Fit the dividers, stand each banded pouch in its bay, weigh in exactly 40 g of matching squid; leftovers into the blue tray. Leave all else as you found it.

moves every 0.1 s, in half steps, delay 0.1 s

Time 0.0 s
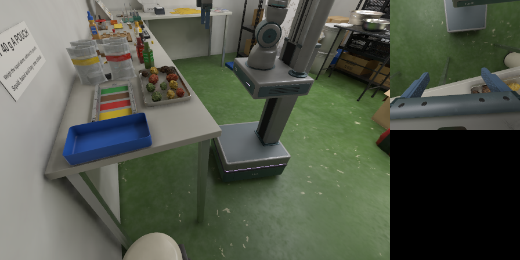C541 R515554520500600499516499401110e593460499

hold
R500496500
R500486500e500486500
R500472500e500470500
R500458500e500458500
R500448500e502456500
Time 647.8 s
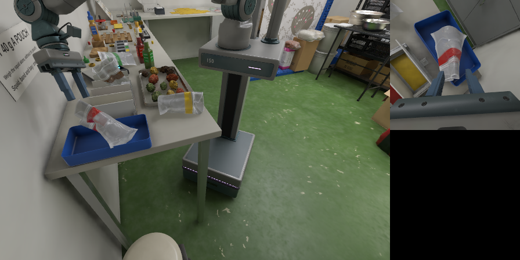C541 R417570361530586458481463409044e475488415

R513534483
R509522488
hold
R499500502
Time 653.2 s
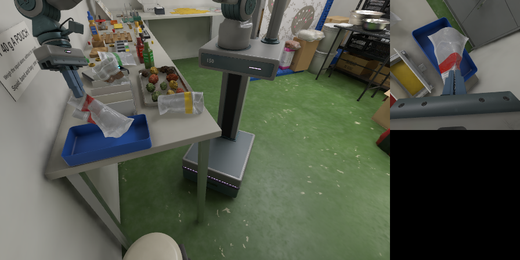C541 R421566359530585458480462410002e479483414

R507450505
R505452504
R505454504
R503472503
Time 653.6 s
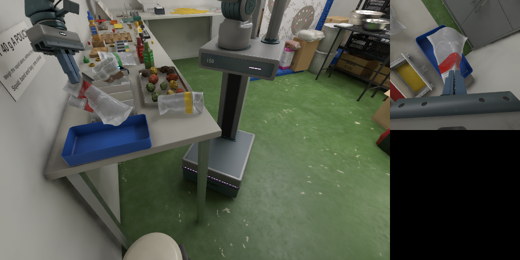C541 R423555359530585457480462410002e482477416

hold
hold
hold
hold
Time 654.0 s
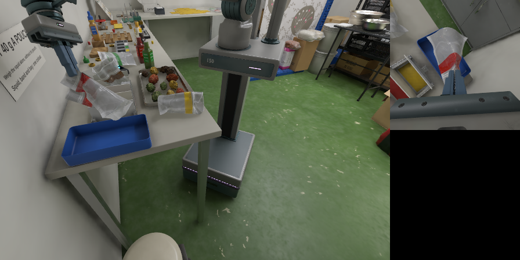C541 R423552360531585458480462410002e483475416

R498498510511510506500e518474492
R496496522520520514500e538458484
R497492526525524520500
R499496527525524518500
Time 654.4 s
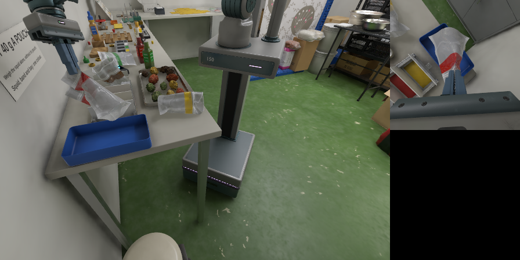C541 R423551363522590463474469409002e486471415

R494494528525524518500
R493494530525526518500
R495492530525526520500
R495492530525524518500
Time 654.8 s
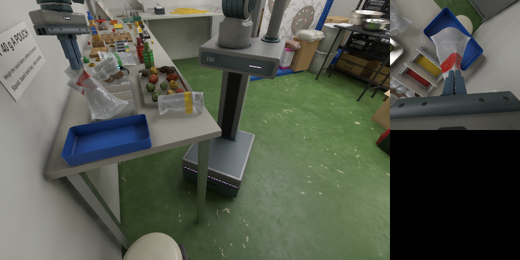C541 R422550368505597477461481410002e496465411

R495492530525524518500
R495492530525524518500
R497492531525524518500
R497492531525524518500
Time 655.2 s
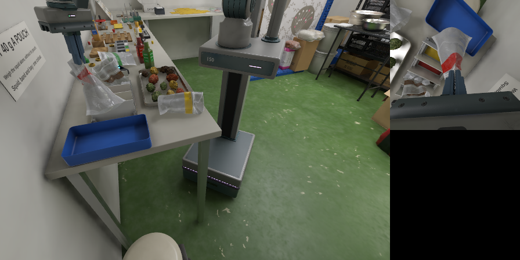C541 R421548375490599495448490415002e505463406

R497492531525526518500
R499490532525526518500
R500490530525524520500
R499490532525524520500
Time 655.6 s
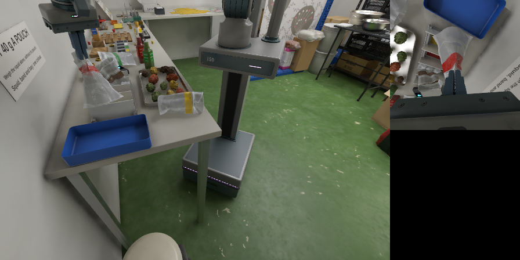C541 R420546381479597515435497424002e512465399

R500490530525524518500
R500488530525524518500
R499488532525524518500
R499488532525526518500
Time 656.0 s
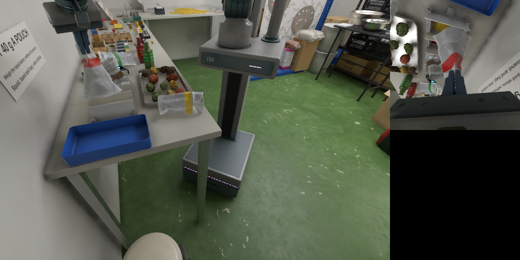C541 R420544387470589535423500436002e519471392

R499488532525526518500
R500490528523522517500
R501492520516514510500
R501496509507506505500
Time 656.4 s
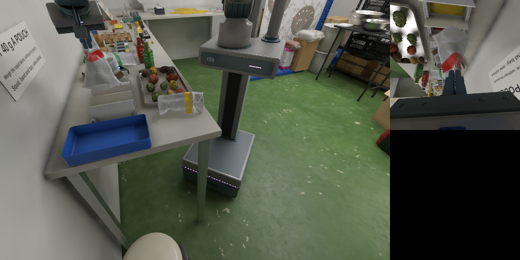C541 R420542393468578554414499450002e522480386

hold
hold
hold
hold
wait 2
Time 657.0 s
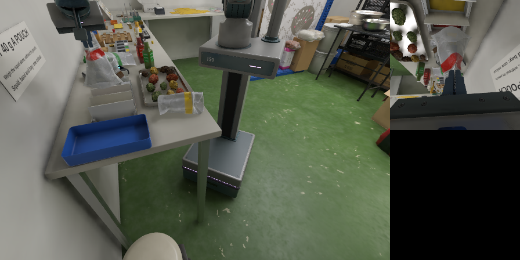C541 R420542394468577556413499451002e522482386

R513502471500498500500
R525504439500496500500
R538506409500492500500
R540508402500492500500
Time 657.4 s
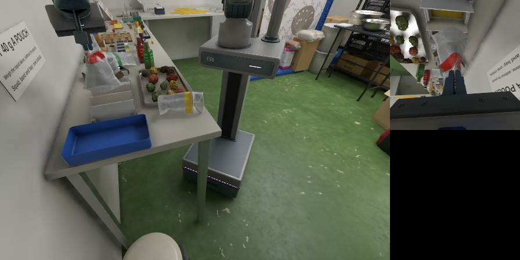C541 R423542386467577555414499449002e523483385

R543508396500490500500e517532483
R543508396500490500500e513536483
R543508396500492500500
R541510400500492500500
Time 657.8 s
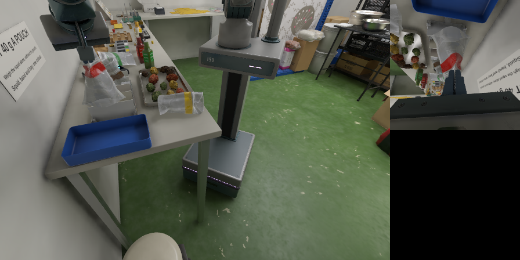C541 R432544365463577553418499443002e527489381

R534524414500492500500
R527538433500494500500
R517554459
R507562481
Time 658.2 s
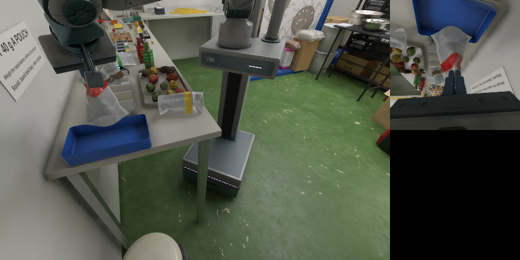C541 R439549348461576551420499440002e525497379

R502566494
R500560500498498499500
R500548500
R500536500
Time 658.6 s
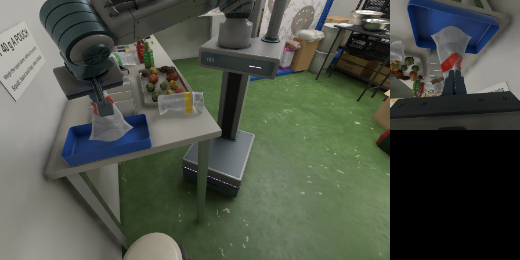C541 R439562347461577551421499439002e525504378

R500528500
R499526502
R502516501
hold
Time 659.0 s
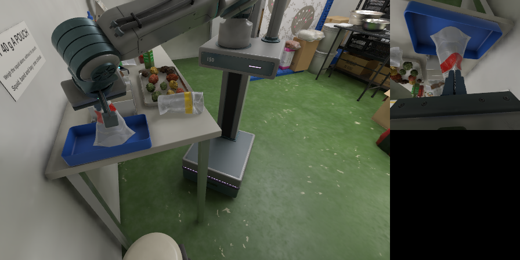C541 R439568347460577551421499439002e525507377

R501500498
hold
hold
hold
R492492499
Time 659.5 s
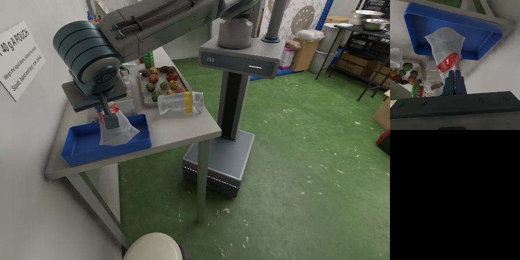C541 R439568347460577551421499439002e525507377

R484486496
R477490494
R477500492
R485508494
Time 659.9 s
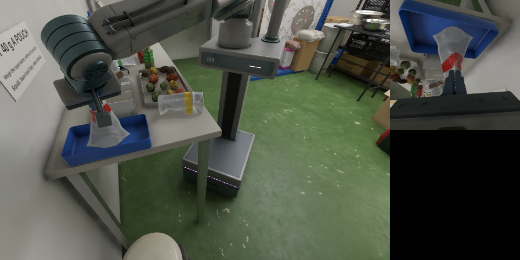C541 R436566346460577551421499439002e521508378

R492512499
R498512499
R501508498500500500525
hold
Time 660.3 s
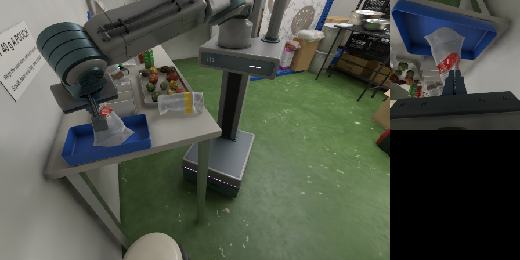C541 R434568345460577551421499439003e517510379

hold
hold
R500500500
hold
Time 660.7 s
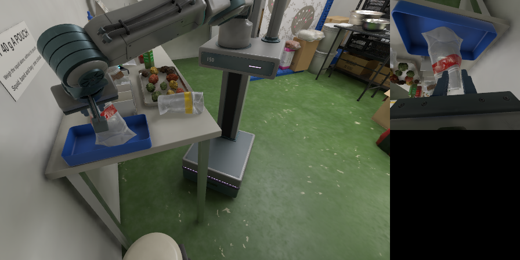C541 R435569345461577551421499439027e517511379

R499500502
hold
hold
hold
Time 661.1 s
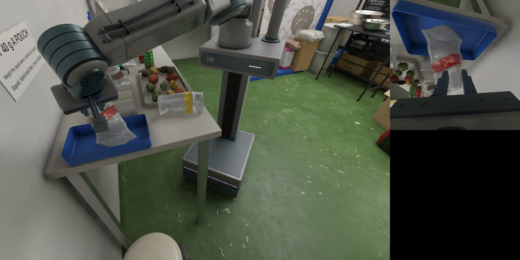C541 R434569345461577551421499439027e518511379

hold
hold
R500500500500500500522
hold
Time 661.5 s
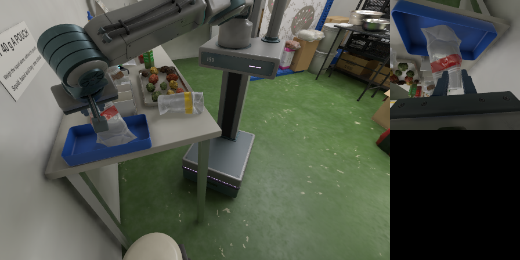C541 R434569345461577551421499439032e518511379

hold
hold
R500498500499498497500
R502490494497488490500
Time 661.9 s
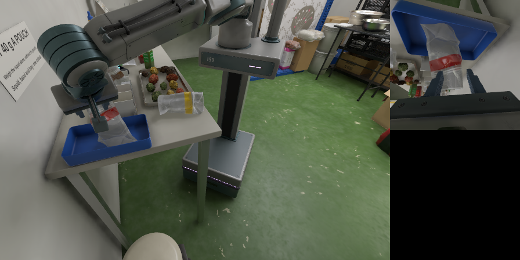C541 R434569345461577551421499439049e518511379

R503482491493476485500
R507478488491470479500
R509476486491470479500
R507478488491470479500
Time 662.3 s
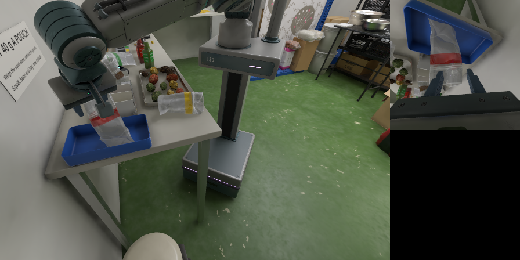C541 R436565343462583540432504427049e520503379

R506478489491470479500
R505478493491470478500e499454515
R506478496491470478500e497458514
R505480498491470479500e496454518
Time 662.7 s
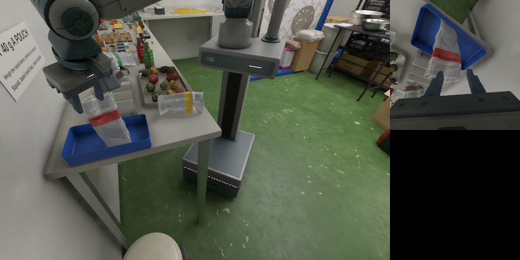C541 R437561341468591527450508414049e521493381

R508480503491470479500
R505478508491470479500
R505480510491470478460
R506480513491470478460
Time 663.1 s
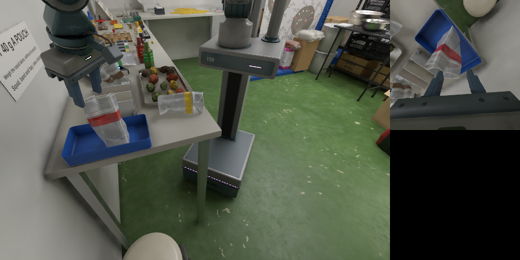C541 R438557342477596515471508405049e520483385

R506482513491470479460
R507480515491470479500
R508480514491470479500
R508480514491470478500
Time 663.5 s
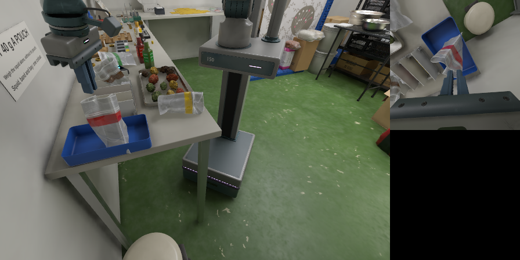C541 R440553345489599505493504400007e515475391

R506482513492472480500
R504488508496482488500
hold
hold
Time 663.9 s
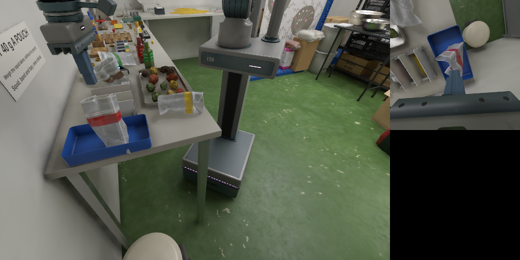C541 R441550347500600500509500400000e510470397

hold
hold
hold
R500500500500498500500
R497506503500486500500
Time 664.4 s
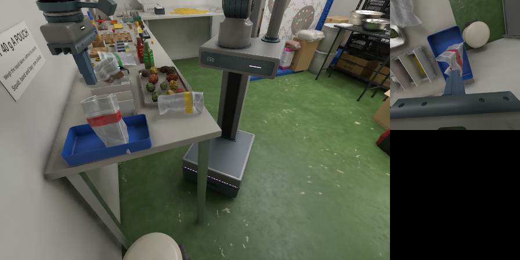C541 R441550347500600500509500400000e510471397

R492512505500472500500
R489514507500462500500
R490514505500460500500
R490514505500460500500
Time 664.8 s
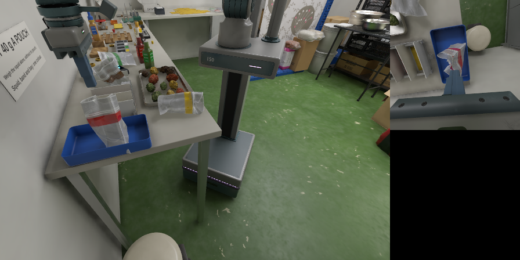C541 R439552348500600500529500404000e508471397

R492514505500460500500
R490514505500460500500
R490514505500462500500
R490514505500462500500
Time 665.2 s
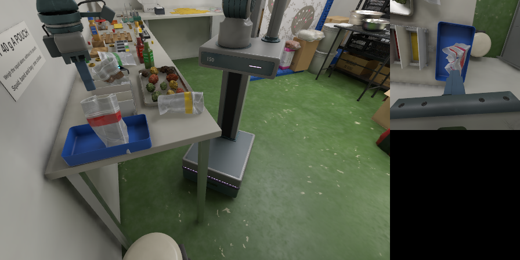C541 R438555348500600500552500414000e505471398

R492514505500462500500
R492514505500460500500
R492514504500464500500
R493508502500476500500
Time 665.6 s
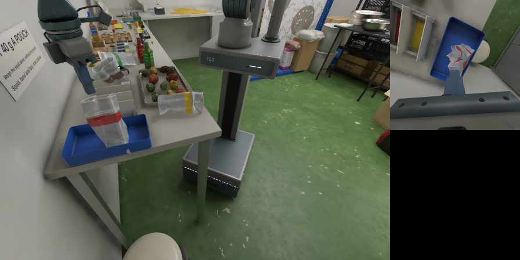C541 R436558349500600500576500435000e502472400

hold
R502500501
hold
R503502499
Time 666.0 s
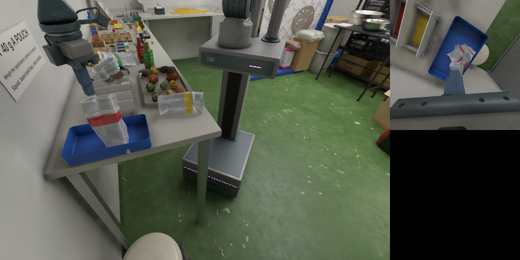C541 R435559350500600500580500440000e501473400

R501506496
R502514494
R501520496
R501524498
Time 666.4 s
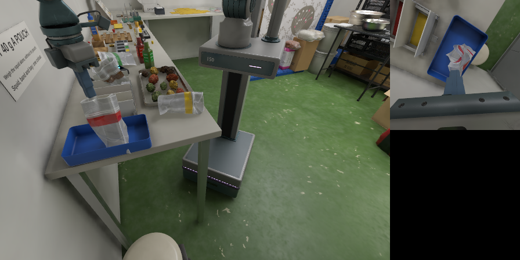C541 R435561349500600500580500440000e501473400

R500524500e502512490
R499524502
R501524503
R501522503
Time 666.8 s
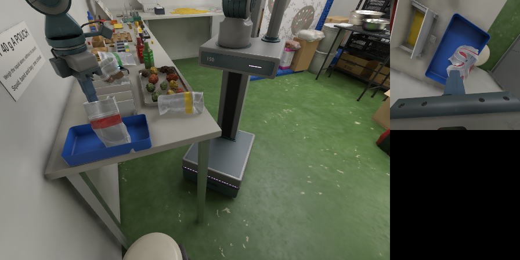C541 R435566349500600500580500440000e501476398

hold
R500504500
hold
hold
R502500501500496500512
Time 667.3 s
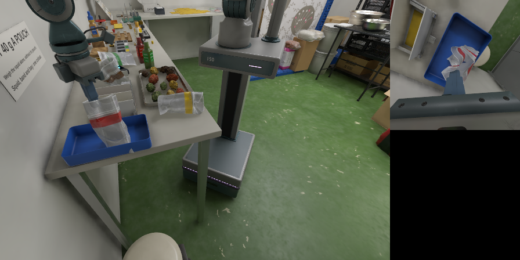C541 R436568349500600500580500440000e501477398

R504502501500492500524
R506502502500490500500
R505502504500490500512
R506502502500490500500
